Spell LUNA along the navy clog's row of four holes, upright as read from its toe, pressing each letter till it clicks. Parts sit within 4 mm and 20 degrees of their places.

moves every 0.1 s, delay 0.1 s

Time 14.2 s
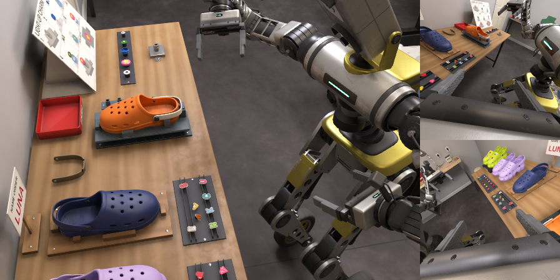C545 R507681514498552415402518513110e536707599 L567694407451543576582495556110e645720379

hold
R500498500 L500498500
R500492500e500492500 L500492500e500492500
R500484500e500484500 L500484500e500484500
R500478500e499478500 L500478500e500478499
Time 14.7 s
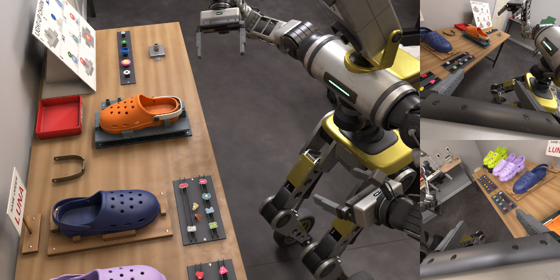C545 R506678514498552415402518513110e535704599 L567690407451543576582495556110e645716378

R500475500e498476500 L500475500e499476498
R500475500e498476500 L500475500e499477499
R500478500e500479500 L500479500e500479500
R500480500e500480500 L500480500e500480500
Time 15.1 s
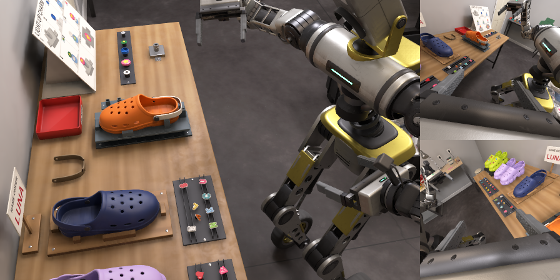C545 R507668514497552415402517514110e535696599 L567680407451543576582495556110e645708378

R500481500e501481500 L500480500e500480500
R500480500e501480500 L500480500e500480500
R500481500e501480500 L500481500e500480501
R500482500e501481500 L500482500e501481502
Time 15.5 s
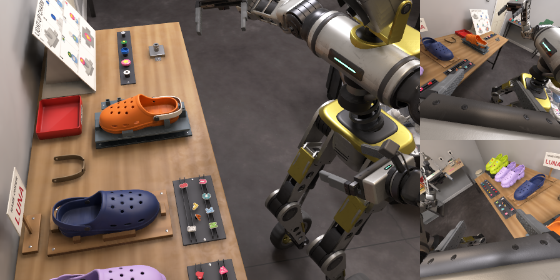C545 R507659514498552415402518513110e535687599 L567672407451543576582495556110e645699378

R500486500e503485500 L500486500e501484503
hold
hold
hold
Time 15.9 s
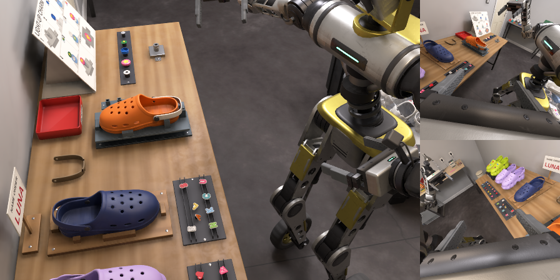C545 R507655514498552415403518514110e536681599 L567667407451543576583495556110e645693379

hold
hold
L500499500
B507500509
B519500525
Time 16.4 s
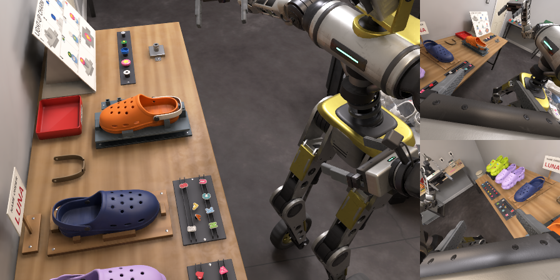C545 R506655513498552414402517513110e534681598 L568667407450543575582496557110e645693378

R498500498 B533501543
B543502555
R499500497 L500501498 B547503561
B544503558
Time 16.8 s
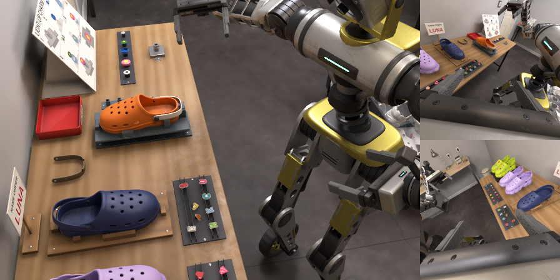C545 R490655487511552415402518498110e506681576 L567667391439543567572495569110e649693376

R501500500 B536502548
B524501532
B510500514
R501499503 L500499503
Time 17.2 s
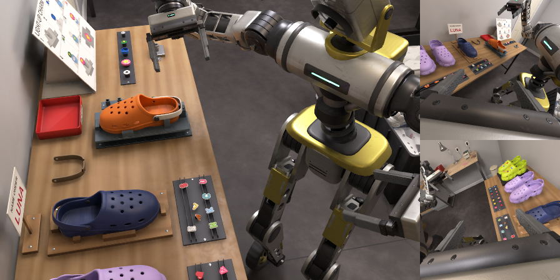C545 R482655468520552417402518487110e488681558 L569667381433543560565495576110e652693375

hold
hold
hold
L500500499
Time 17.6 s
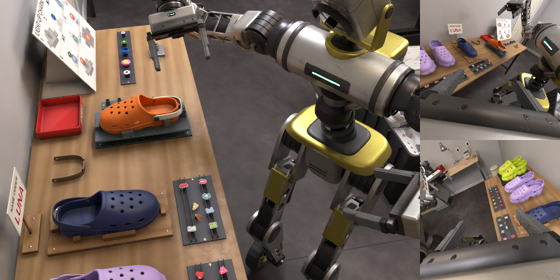C545 R483655469520552417402518488110e489681559 L569667382433543560565495576110e652693375

hold
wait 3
R500501499
R500503498501500499500
R500504497501500498500e498502497
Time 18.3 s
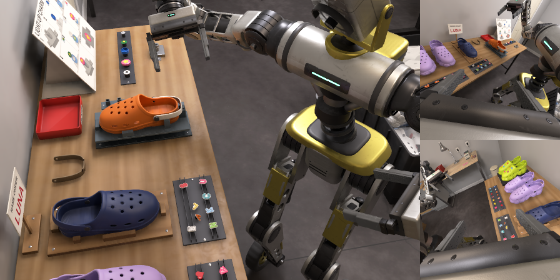C545 R483655469520552417402518488110e489681559 L569667382433543560565495576110e652693375

R499505495501500498500e497504496
R499507494501500498500e497504495
R500508493502500497500e496504494
R500509492503500497500e494504493
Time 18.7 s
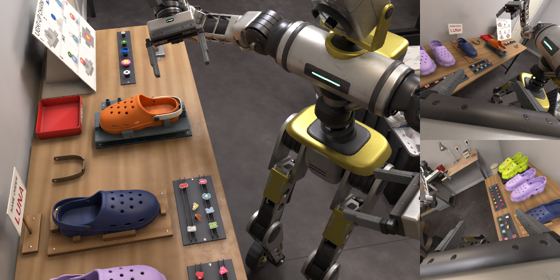C545 R483658467522553418403521488110e488682557 L569667382433543560565495576110e652693375

R501510491503500497500e494504492
R501511489503500496500e494505492
R502512488503500496500e494505491
R503514487504500496500e493505490
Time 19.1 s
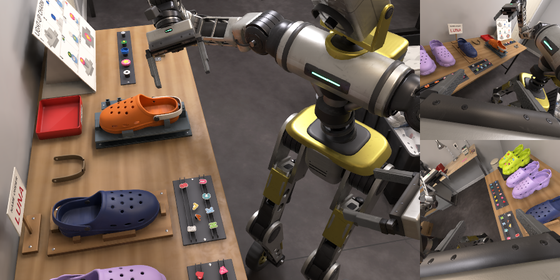C545 R483662462525555421404527489110e485684554 L569667382433543560565495576110e652693375

R504514486505500497500e492504489
R504515485505499497500e491504486
R505515485505499497500e491503487
R507516485506499497500e491502487
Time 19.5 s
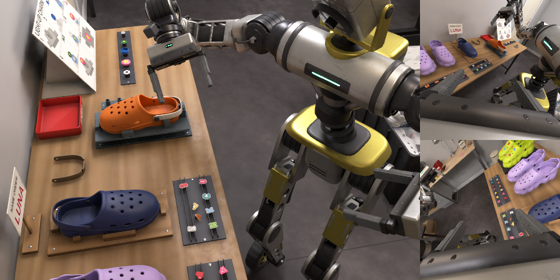C545 R485670455529560425406533491110e481686548 L569667382433543560565495576110e652693375

R509517484506499498500e491501485
R509517483506499499500e490501484
R509517484507499499500e489499483
R510517485508499500500e489497483
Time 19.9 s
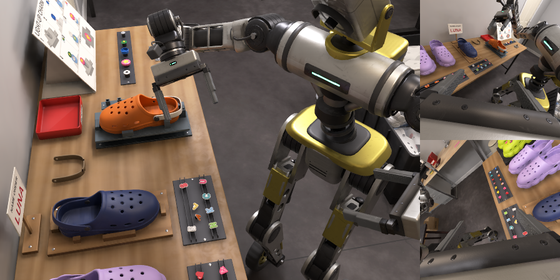C545 R489677448532567432407536492110e476686541 L569667382433543560565495576110e652693375

R511518485508498501500
R511519486508498502500
R511519487508499503500e490494484
R510519489508499503500e490490485
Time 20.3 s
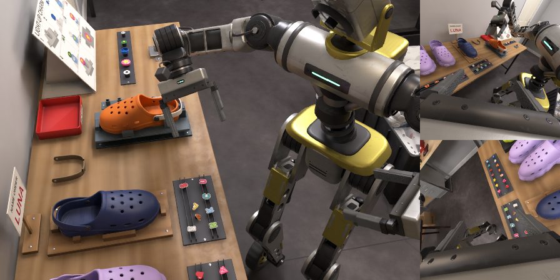C545 R494685442531575442406535495110e472684533 L569667382433543560565495576110e652693375

R509519491509499504500e490489485
R508519492509500505500e490488485
R507519493508500506500e491488486
R506519495508500506500e492489486
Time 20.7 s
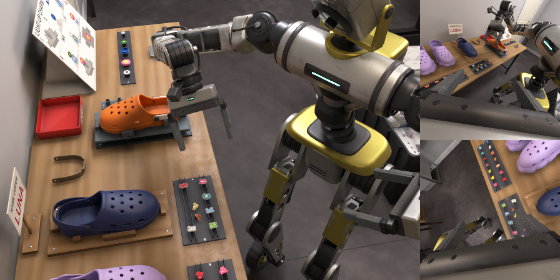C545 R497693438526584452404528498110e468679527 L569667382433543560565495576110e652693375

R504518497508500506500e493488487
R502517499508501507500e494487487
R500517500507501508500e494485490
R498516501507501508500e494485491
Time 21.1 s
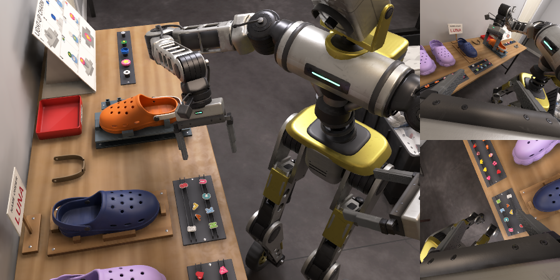C545 R498701437516591463402518502110e465674522 L569667382433543560565495576110e652693375

R497515502507501507500e495486491
R496514503506501507500e496486493
R494513504505502508500e497487494
R493511505505502508500e497487495
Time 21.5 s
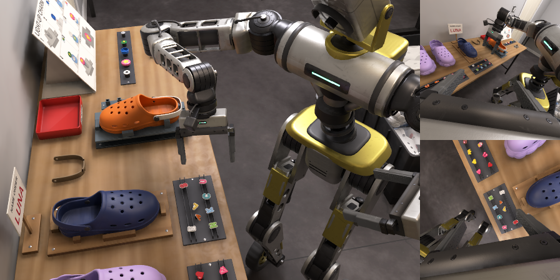C545 R496707438505596471400506505110e463668518 L569667382433543560565495576110e652693375

R493510505505502507500e498487493
R493509505505502506500e498487494
R493507505504501506500e498490497
R493506504503501505500e499492497
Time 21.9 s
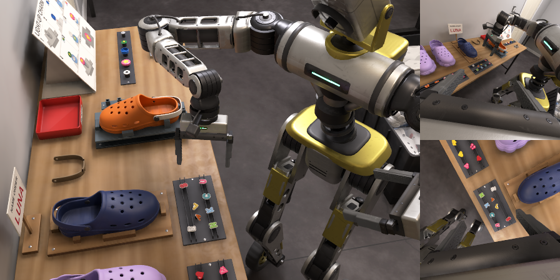C545 R493711440494597478400496508110e462662516 L569667382433543560565495576110e652693375

R494505504503501504500e499492498
R494504503502501504500e499492499
R495503503502501503500e499495500
R497502502501501502500e500498499
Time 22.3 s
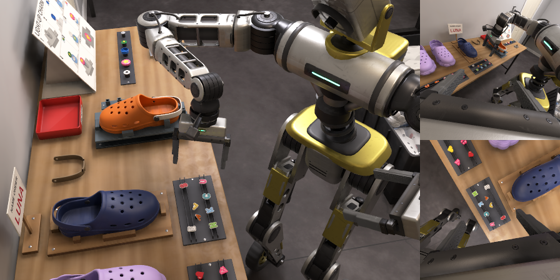C545 R491713442489597481401490509110e462660516 L569667382433543560565495576110e652693375

R498502501501501502500e499498499
hold
R500500500500500500500
hold
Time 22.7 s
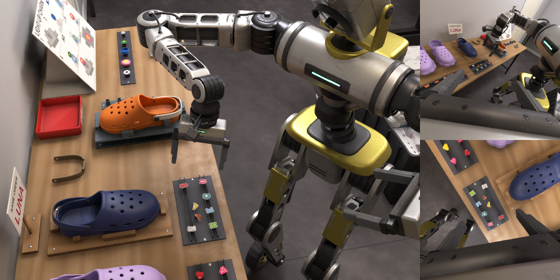C545 R490714442487597482401488510110e462659515 L569667382433543560565495576110e652693375

hold
R500502500500500500460
R499512499500500500460
R498525498500500500460
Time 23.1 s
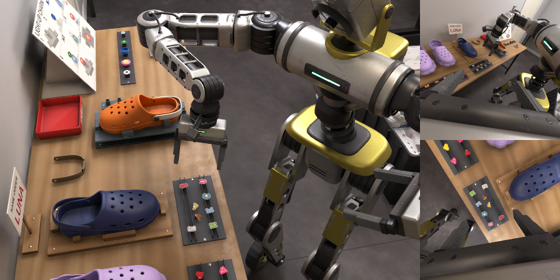C545 R490716442487597482401489510069e462660515 L569667382433543560565495576110e652693375

R498541497500500500460
R497552495500500500466
R497553495
R498546496e502517493
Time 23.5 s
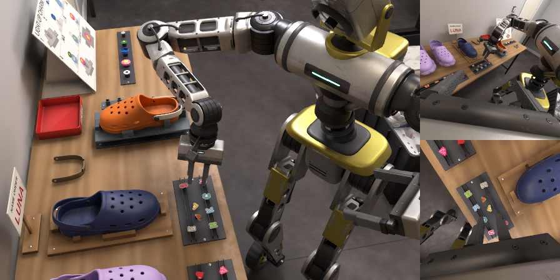C545 R489736440487598482401489510025e462669513 L569667382433543560565495576110e652693375

R498532498
R499520498
R500510499
hold
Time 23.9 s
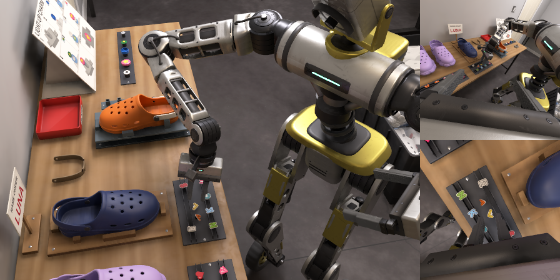C545 R488746439487597482401489510025e463673511 L569667382433543560565495576110e652693375

hold
hold
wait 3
R499502500505495498475
R498504500509488495500
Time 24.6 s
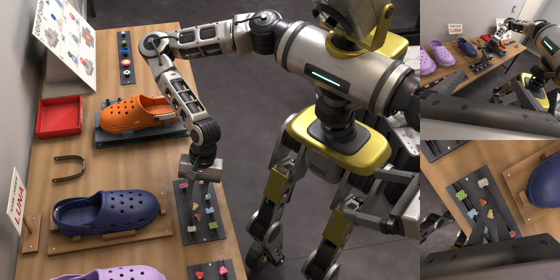C545 R488746440488598484401489507013e463673510 L569667382433543560565495576110e652693375

R498506499512483493500
R498507499513483493500
R498510499509488495500
R499513500504494498500
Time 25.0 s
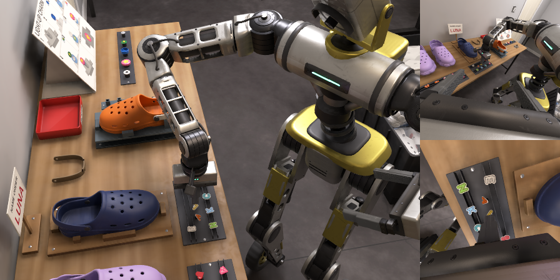C545 R487749439500600499401499484000e463672504 L569667382433543560565495576110e652693375

R499513501
R500510500
R500505499
hold
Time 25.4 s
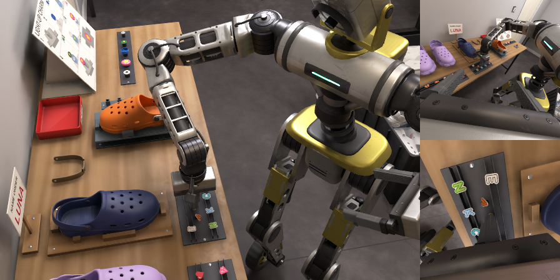C545 R487753439500600500402500482000e463674503 L569667382433543560565495576110e652693375

R500502500500503500500
R501502501500507500500
R501502501500510500500
R501502501500513500500
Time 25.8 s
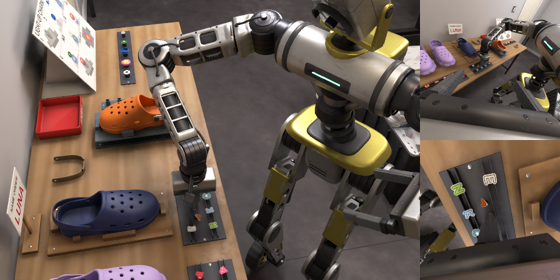C545 R487753439500600500401500488000e463674503 L569667382433543560565495576110e652693375

R501502502500516500500
R502502502500518500500
R502502502500520500500
R502502502500521499500e500501501
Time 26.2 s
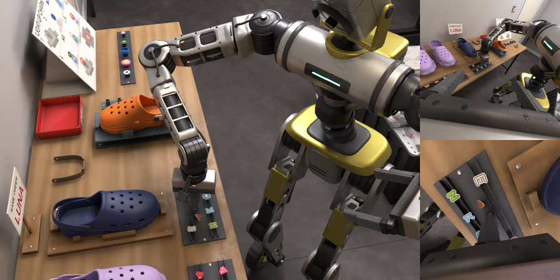C545 R488753439499600500401500516000e464676504 L569667382433543560565495576110e652693375

R501502502500523499500
R501502502501524500500
R502502502501526500500
R502502502500527500500
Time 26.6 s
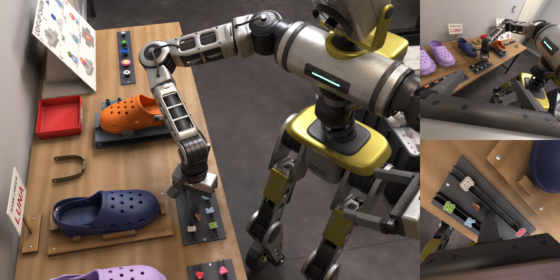C545 R488753440500600500410500544000e464676504 L569667382433543560565495576110e652693375

R501502502500528500500
R501502501500527500500
R501502501500518500500
R501501501
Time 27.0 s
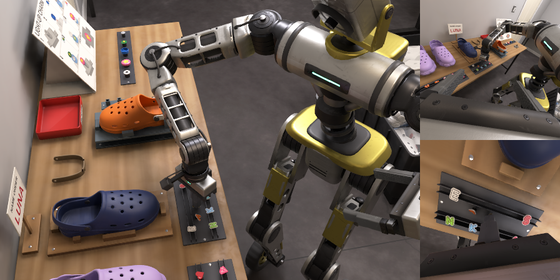C545 R489753440500600500434500575000e464678505 L569667382433543560565495576110e652693375

R500497501
R500491501
R500484500
R500482500500501500525
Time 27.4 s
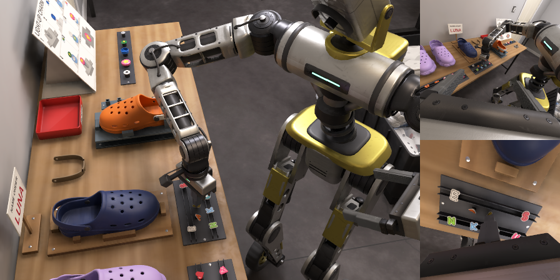C545 R489750440500600500435500576000e464677506 L569667382433543560565495576110e652693375

R501486500496506502500
R501492500492512505500
R502497501489515506500e500498514
R501500500489515506500
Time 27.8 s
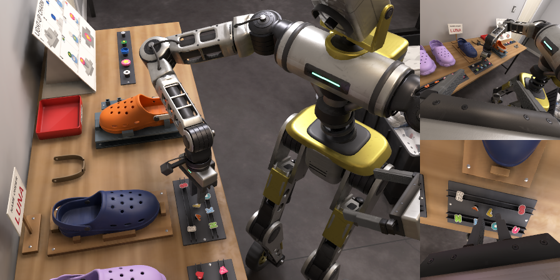C545 R489746441493599490447505585025e464676510 L569667382433543560565495576110e652693375

R500501500491511504500
R501501500494507502500
R500500500
hold
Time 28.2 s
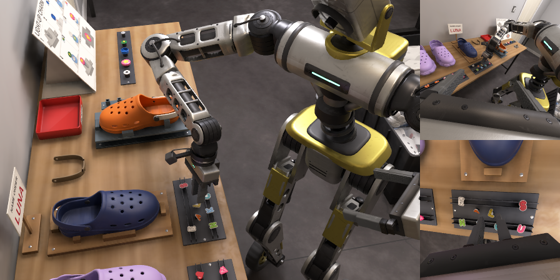C545 R490746441488598482457511590025e464676513 L569667382433543560565495576110e652693375

R500500500500500500500
hold
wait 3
R499503499505500497500
R499505499510500494500
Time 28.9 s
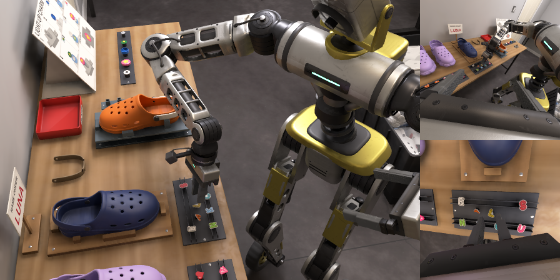C545 R490746441488598483457511590025e464676513 L569667382433543560565495576110e652693375

R498507498512500492500
R498509497512500492500
R499510498507500494500
R500512499
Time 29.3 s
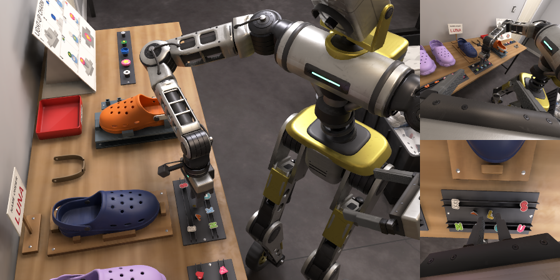C545 R489750439500600500458500591025e464678505 L569667382433543560565495576110e652693375

R500512500
R500510500
hold
hold
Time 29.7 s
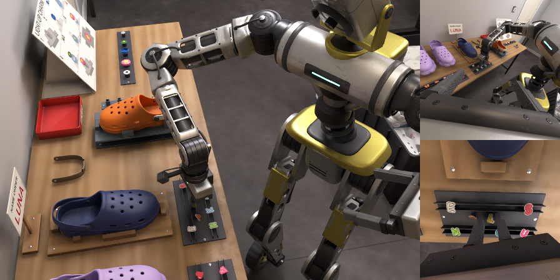C545 R489754440500600500458500591025e465680505 L569667382433543560565495576110e652693375

R500500500
R500500500501500500487
hold
hold
hold
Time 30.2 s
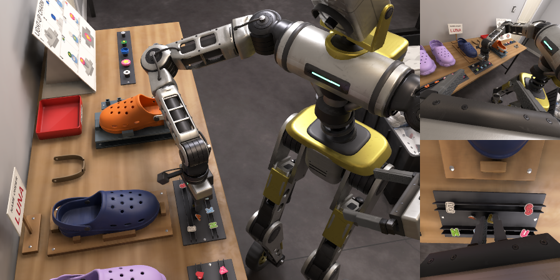C545 R489754440500600501458500591014e465680505 L569667382433543560565495576110e652693375

hold
hold
R500488500
R498476499499499501500
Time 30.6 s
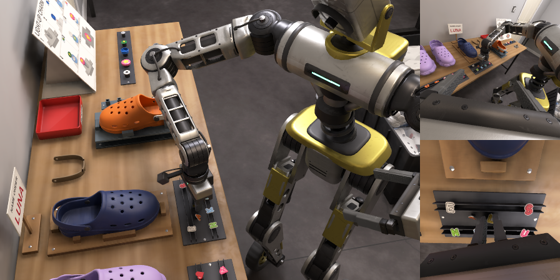C545 R489754440500600501458500591014e465680505 L569667382433543560565495576110e652693375

R490466496499499505500
R481462491499498509500
R466465484499495514500e496479489
R453471478501493519500
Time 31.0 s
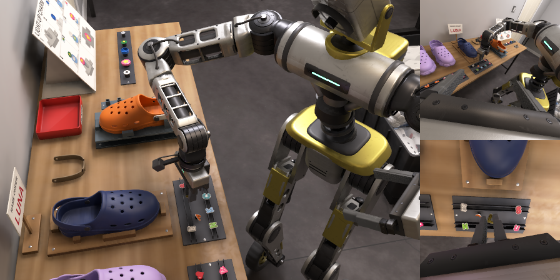C545 R480737436487599498454496589014e463671503 L569667382433543560565495576110e652693375

R446477475506491520500
R446484475512490517500
R453492478520491510500
R462498482527493504500
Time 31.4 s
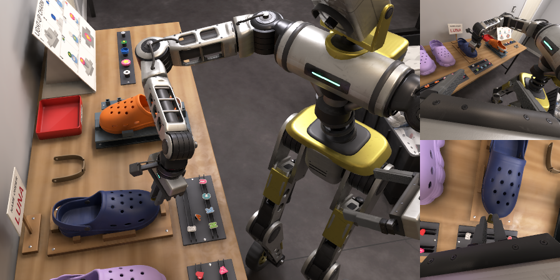C545 R458730426465593512446469579014e464666489 L569667382433543560565495576110e652693375

R470501485528495500500
R476502489526497499500
R483503492522498498500
R489503495516499498500
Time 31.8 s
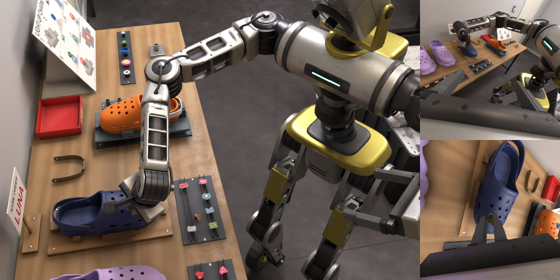C545 R447730420465583544442444559014e474667466 L569667382433543560565495576110e652693375

R494503497509499499500
R497502499
R499501499501500500500
hold
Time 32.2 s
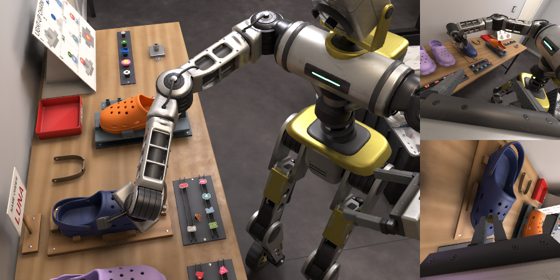C545 R445731420465579551441440553014e478668460 L569667382433543560565495576110e652693375

hold
hold
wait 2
R497504501499502501500
R494507502498503502500
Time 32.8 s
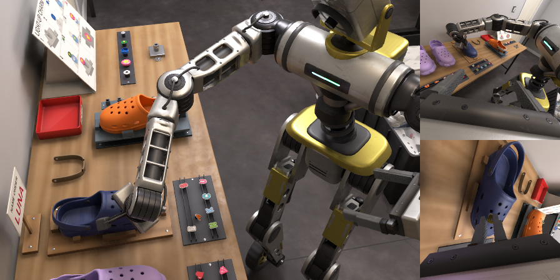C545 R445731419465579551441440554014e478669460 L569667382433543560565495576110e652693375

R494508503498503502500
R495507503499503502500
R496506503
R498504502
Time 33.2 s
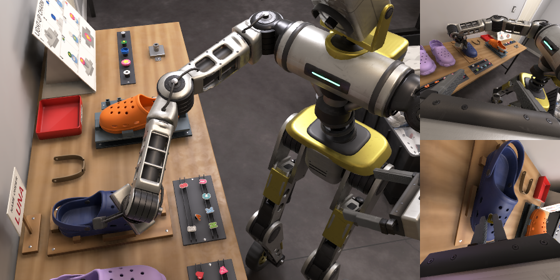C545 R443734421465579551445439558014e479670460 L569667382433543560565495576110e652693375

R498503502
R499502502
hold
R500500500
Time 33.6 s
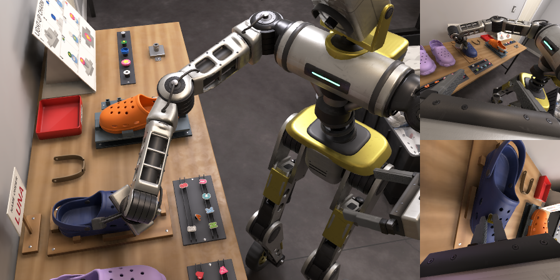C545 R442735421465579551445439558014e478671461 L569667382433543560565495576110e652693375

hold
hold
R499502501500500500493
R498504503500500500493
R498505504500500500493
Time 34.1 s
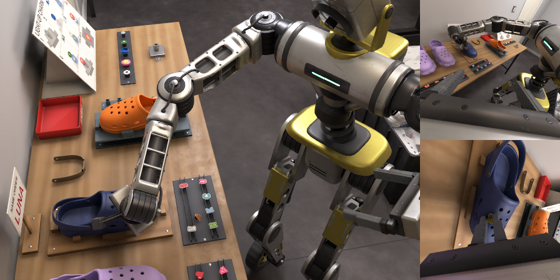C545 R442736422465579551445439558014e478671461 L569667382433543560565495576110e652693375

R498506504
R497508504
R496510505
hold
